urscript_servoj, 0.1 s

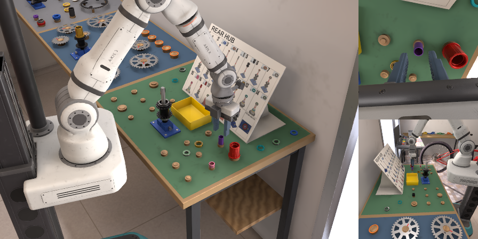R joints -3 33 118 0 29 -29, 522 27 73, 0 0 -100, 53 -85 0, 35. Torso joints 536. Camera 106 -1068 1023, 19 77 -61, 97 -26 -3
servoj([-0.0592, 0.5736, 2.0591, -0.0030, 0.5076, -0.4999])
rq_move(174)
set_torso([0.536])

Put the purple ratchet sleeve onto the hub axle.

servoj([-0.0591, 0.5985, 2.0582, -0.0028, 0.4839, -0.5001])
